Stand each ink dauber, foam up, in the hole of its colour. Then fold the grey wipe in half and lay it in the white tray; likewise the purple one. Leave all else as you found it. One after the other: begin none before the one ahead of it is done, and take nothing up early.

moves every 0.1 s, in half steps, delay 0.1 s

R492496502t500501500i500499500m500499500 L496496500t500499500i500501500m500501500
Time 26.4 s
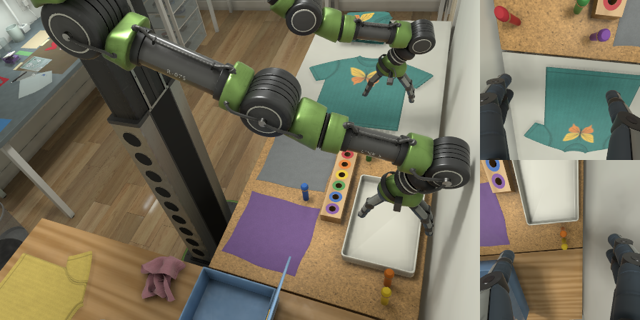C547 R548704374500600500593500462126t500425646i512574647m488574647e487617393 L579726507500600500407500538126t500575645i512426647m488426647e514640513

R504498500498498492500t500509500i500491500m500491500 L505496496497506493500t500491500i500509500m500509500
R522502496496492478500t500512500i500488500m500488500 L517496485490514483500t500488500i500512500m500512500
R546502494495482461500t500511500i500489500m500489500 L530490470483528468500t500489500i500511500m500511500
R563498493493470443500t500510499i500490499m500490499 L536478459477542460500t500489500i500511500m500511500
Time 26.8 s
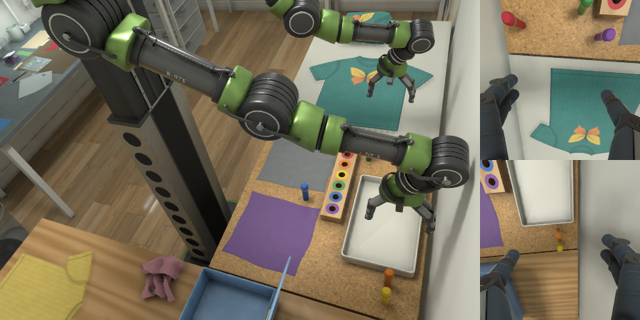C547 R551704373507600499593493465112t500435646i512564647m488564647e485620394 L581726506505600496409506542112t500566646i512436647m488436647e513641513

R563484501493458437500t500511500i500489500m500489500 L523462450474556459500t500489500i500511500m500511500
R545470512493446439500t500511500i500489500m500489500 L498446444476568463500t500489500i500511500m500511500
R520460524494438450500t500512500i500488500m500488500 L473436442479576470500t500489500i500511500m500511500
R497454530491432458500t500511500i500489500m500489500 L457430445484580476500t500489500i500511500m500511500
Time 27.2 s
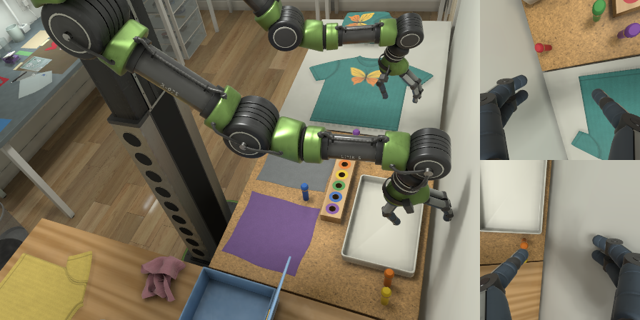C547 R562701374541591502591459490087t500447646i512551647m488551647e474635398 L585719497523594476433533567087t500553646i512448647m488448647e500650513

R479452536488428466500t500511500i500489500m500489500 L446430450489582481500t500489500i500511500m500511500
R466452540486426471500t500511500i500488500m500488500 L437430456494582483500t500489500i500511500m500511500
R455452541484424476500t500512500i500488500m500488500 L432432464499582483500t500489500i500512500m500512500
R444454542482422480500t500512500i500488500m500488500 L427432468501582484500t500488500i500512500m500512500
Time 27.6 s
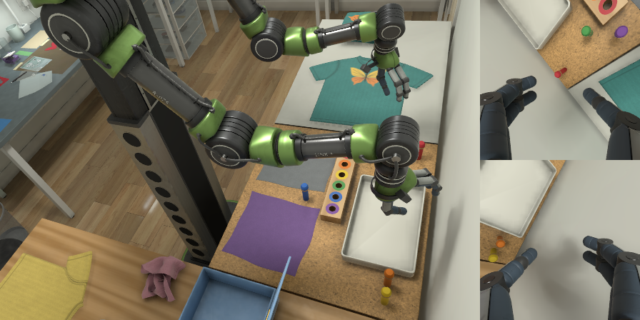C547 R558692381555581520573442536057t500462646i512536647m488536647e459649403 L574705487517589459483544588059t500538646i512463647m488463647e484659514

R434454538479420483500i500493500m500493500 L425432473505584487500t500488500i500512500m500512500
R426456535474420488500t500507498i500494499m500494499 L424432480509584487500t500495499i500504499m500504499
R418460532472422493500t500504500i500496500m500496500 L423432487514584487500t500487496i500510497m500510497
R413462528471422496500t500507499i500495499m500495499 L424434494516582486500t500495499i500503499m500503499
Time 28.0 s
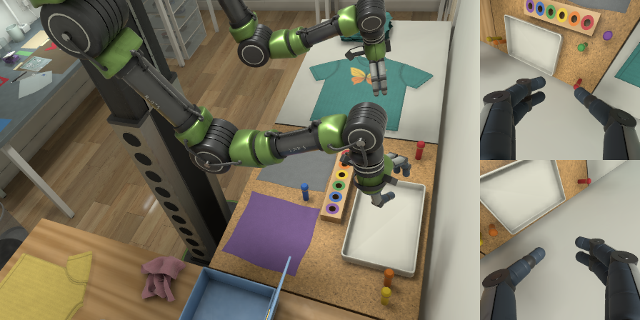C547 R546684388549581534542445572039t500472645i512528646m488528646e448656407 L561693483503591458532539587037t500527645i512473646m488473646e474662515

R408464521469424499500t500515496i500488497m500488497 L428434497520582486500t500489497i500509498m500509498
R408466515468426502500t500504499i500497499m500497499 L432436501522580485500t500503501i500498501m500498501
R402466508464428504500t500497501i500501501m500501501 L436436506526578485500t500504501i500499501m500499501
R400466503461428507500 L442434508526576485500
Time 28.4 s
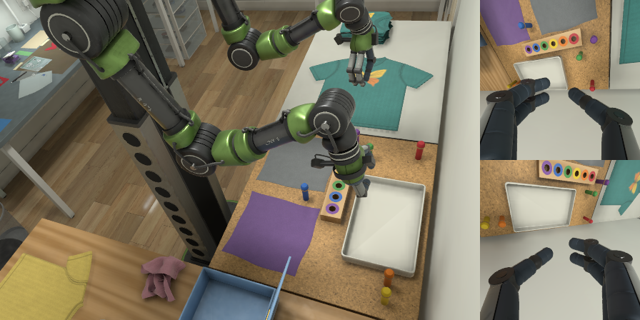C547 R532679391535587536509459591023t500481643i512521645m488521645e440659410 L550683483495595469568526568027t500522644i512477645m488477645e469663515

R396464496460428510500 L447432509530576484500t500503501i500499501m500499501
R397464489458430513500 L452428511532576483500t500501501
R398462482457432516500 L459434512530568484500
R399458477456434519500t500499500 L471446509526554485500
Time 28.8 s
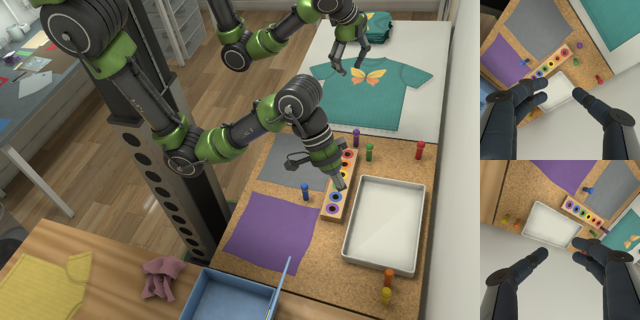C547 R512672389514597522465484592033t500475645i512525647m488525647e429663414 L540670485496600492596506529034t500526645i512475647m488475647e463664516

R409460476458442518500 L483464506517534490500
R428464479466454516500
R453476485476470511500 L496494502
hold
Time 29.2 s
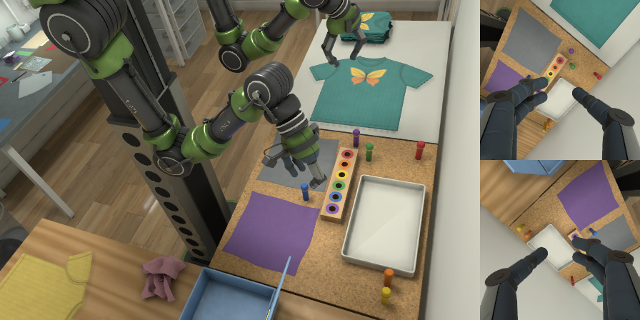C547 R499666385502600503442498581034t500474645i512525647m488525647e423664415 L538666486500600500599500514034t500526646i512475647m488475647e462664515

R492496497 L498500501500500500500
hold
hold
hold
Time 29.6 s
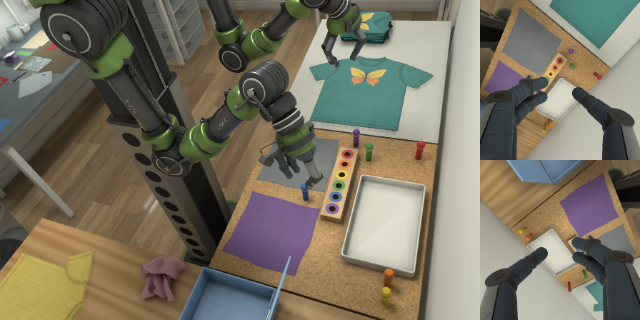C547 R497665384500600500438499579034t500474645i512525647m488525647e422664416 L539666486500600500599500514034t500526646i512475647m488475647e462664515

R496498502
hold
L496498502
hold
L496498502
L496498502
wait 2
R498500501
R498506501 L498504501
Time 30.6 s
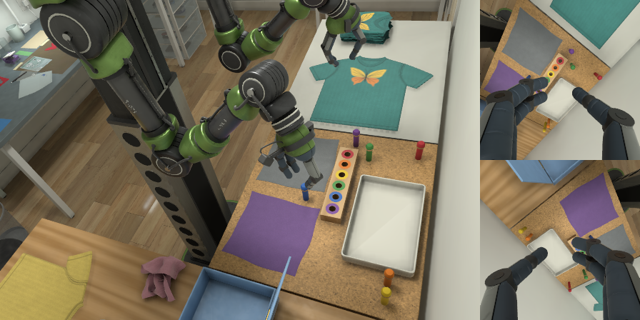C547 R497665384500600501438499579034t500474645i512525647m488525647e422664416 L538665486500600500599500514034t500526646i512475647m488475647e462664516

R498514501e500514500 L498514501e502514499
R498526501e502528499 L498526501e504528498
R498538501e504542498 L498538501e505542497
R498546501e500548500 L498546501e502548499
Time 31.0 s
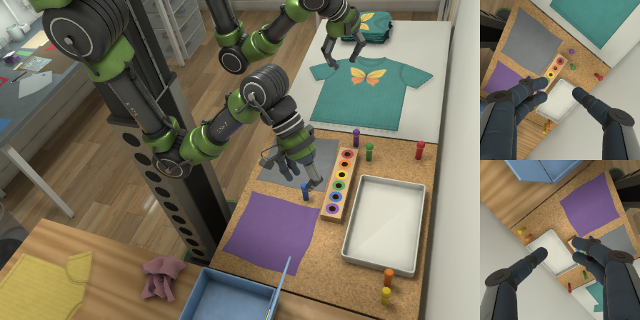C547 R497669384500600501438499579034t500474645i512525647m488525647e421666416 L538669486500600500599500514034t500526646i512475647m488475647e462666516

R498556501e495550503 L498558501e496550502
R496558502e495552503 L496558500e495552503
R496558502e496552502 L496558500e496552502
R496552502e500552500 L496552502e500552500
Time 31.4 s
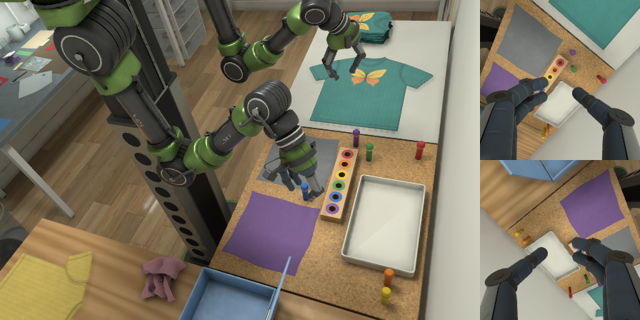C547 R497680384500600501438499579034t500474645i512525647m488525647e421677416 L538680486500600500599500514034t500526646i512475647m488475647e461677516

R498552501e500552500 L498550501e502552499
R498550501e502552499 L498550501e502552499
R498552501e500552500 L500552500e502552499
R498550501e502552499 L498550501e502552499
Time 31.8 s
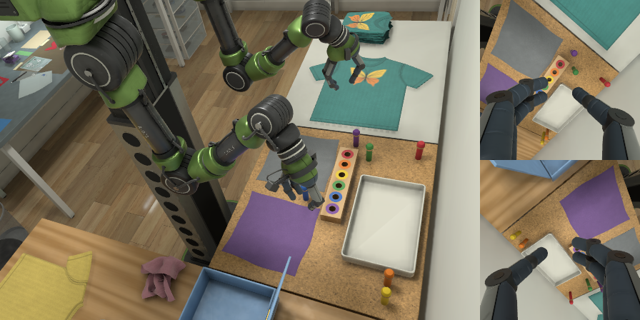C547 R497689384500600501438499579034t500474645i512525647m488525647e421686416 L538689486500600500599500514034t500526646i512475647m488475647e461686516

R498550501e500552500 L498550501e502552499
R498548501e502552499 L498548501e504552498
R498550501e502552499 L498550501e502552499
R498552501e500552500 L498552501e502552499
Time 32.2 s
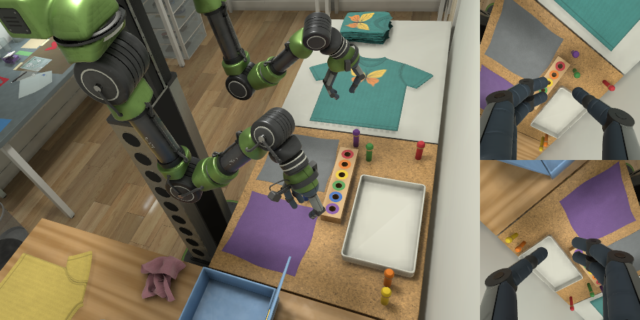C547 R497697384500600501438499579034t500474645i512525647m488525647e421693416 L538697486500600500599500514034t500526646i512475647m488475647e461693516

R498550501e502552499 L498550501e502552499
R497550499e502552499 L498550501e502552499
R497548499e502552499 L498548501e504552498
R498552501e500552500 L498552501e502552499
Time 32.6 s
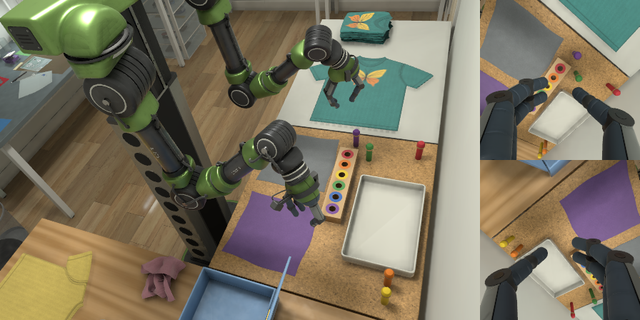C547 R497706384500600501438499579034t500474645i512525647m488525647e421702416 L538706486500600500599500514034t500526646i512475647m488475647e461702516

R498552501e500552500 L498552501e500552500
R498552501e500552500 L498552501e500552500
R498550501e502552499 L498550501e502552499
R498548501e502552499 L498548501e502552499
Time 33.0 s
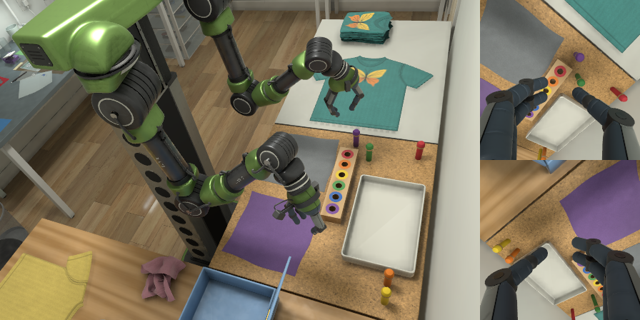C547 R497717384500600501438499579034t500474645i512525647m488525647e421714416 L538717486500600500599500514034t500526646i512475647m488475647e461714516

R498546501e504550498 L498546501e504550498
R498540501e506550499 L498540501e505550497
R498532501e510544498 L498532501e509544496
R498520501e508530498 L498520501e507530497
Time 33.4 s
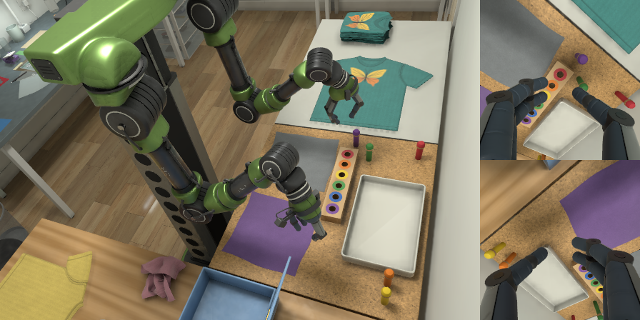C547 R497724384500600501438499579034t500474645i512525647m488525647e421722416 L538724486500600500599500514034t500526646i512475647m488475647e462722516

hold
hold
hold
L511512495
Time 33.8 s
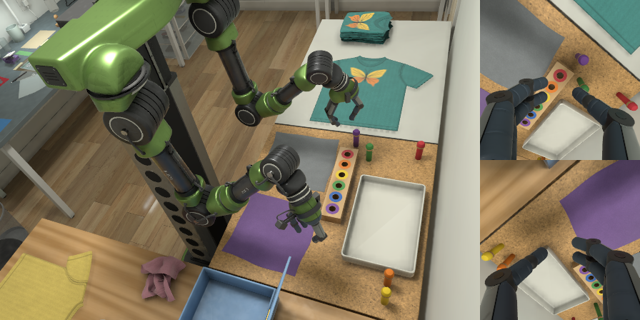C547 R497725384500600501438499579034t500474645i512525647m488525647e422724416 L538725486500600500599500514034t500526646i512475647m488475647e462724515

L529524486
L554542474
L572554466
L581564462
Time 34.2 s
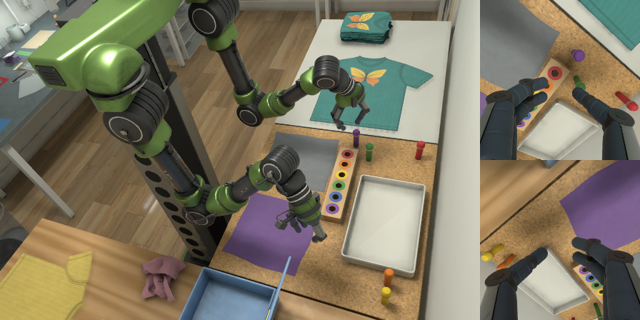C547 R497725384500600501438499579034t500474645i512525647m488525647e422724416 L546731482499600500599501514034t500526646i512475647m488475647e466723514

L578566463
L558560473
L534548484
L514530493
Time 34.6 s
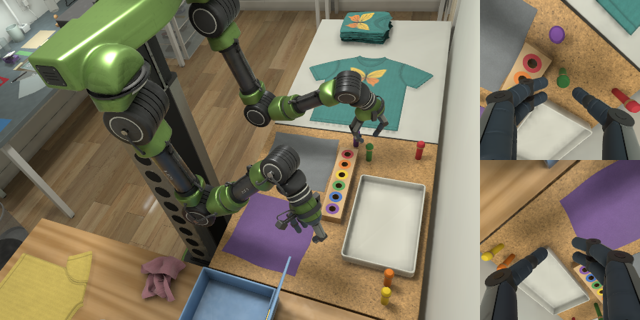C547 R497725384500600501438499579034t500474645i512525647m488525647e422724416 L557742477499600500599501514034t500526646i512475647m488475647e471722511

hold
hold
hold
hold
hold
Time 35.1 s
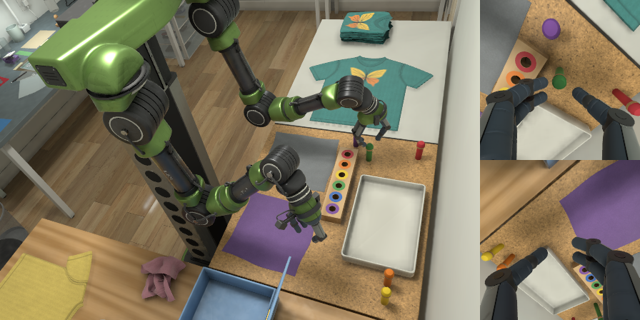C547 R497725384500600501438499579034t500474645i512525647m488525647e422724416 L558744477500600500599500514034t500526646i512475647m488475647e471722511

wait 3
L500514500
L500532500
L498550501
L496558502t500496500i500504500m500504500
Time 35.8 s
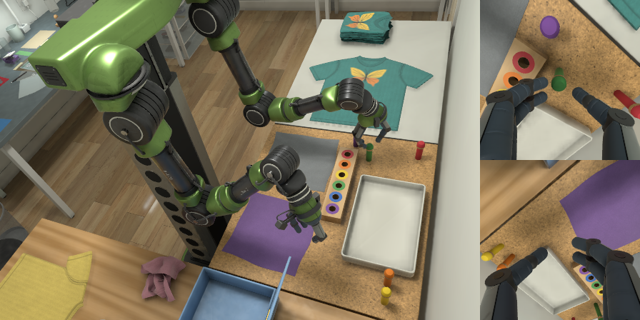C547 R497725384500600501438499579034t500474645i512525647m488525647e422724416 L558747477500600500599500514034t500526646i512475647m488475647e470722511

L496556502t500495500i500505500m500505500
L498546501t500495500i500505500m500505500
L498528501t500495500i500505500m500505500
Lt500495500i500505500m500505500
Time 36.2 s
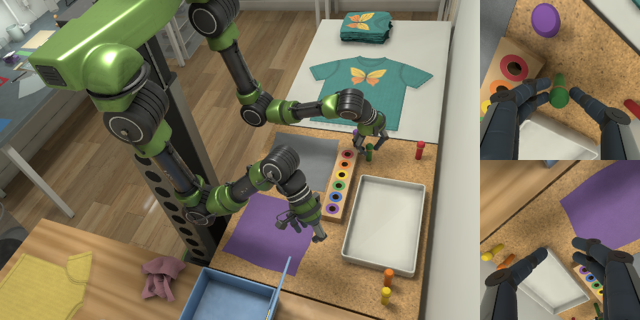C547 R497725384500600501438499579034t500474645i512525647m488525647e422724416 L558756477500600500599500514024t500521646i512480647m488480647e467723513

Lt500495500i500505500m500505500
Lt500495500i500505500m500505500
Lt500495500i500505500m500505500
Lt500495500i500505500m500505500
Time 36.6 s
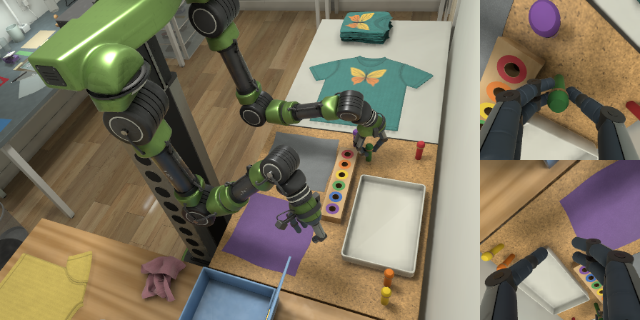C547 R497725384500600501438499579034t500474645i512525647m488525647e422724416 L558757477500600500599500514014t500516646i512485647m488485647e467723513

Lt500498499i500502499m500502499
Lt500494497i500504498m500504498
Lt500490495i500507497m500507497
L500496500t500489495i500508497m500508497
L498480501i500509497
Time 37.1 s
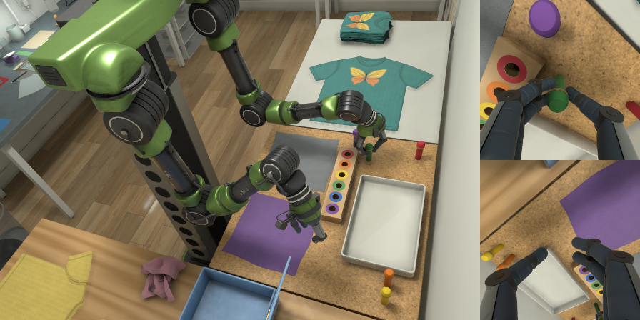C547 R497725384500600501438499579034t500474645i512525647m488525647e422724416 L558757477500600500599500514011t500514645i512486647m488486647e467723513

L498460501m500509497
L495432498t500491497
L488414488
L464422466
